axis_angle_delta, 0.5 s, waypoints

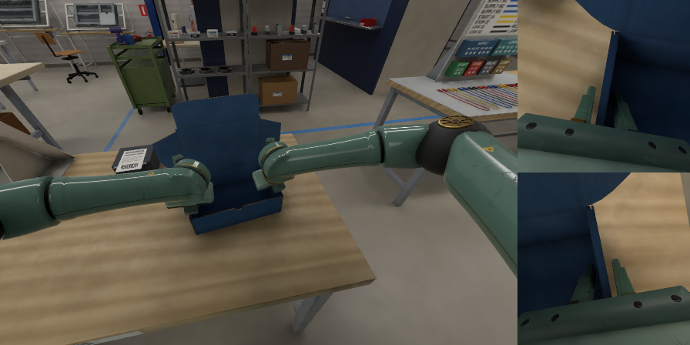R 596 -136 888, 52 -7 -85, 13 -98 16, 28. L 561 113 887, 48 19 -86, 11 -98 -16, 28. Base. Head -11 42. Camera 164 -15 1344, 73 -13 -67, -18 -98 0

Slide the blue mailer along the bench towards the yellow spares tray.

right position: 0.0 0.0 0.1; rotation: 0.09 -0.98 0.16 0.9
left position: -0.1 0.0 0.1; rotation: 0.25 -0.84 0.48 0.9
base: 0.0 0.0 0.0
head: 0.1 0.0
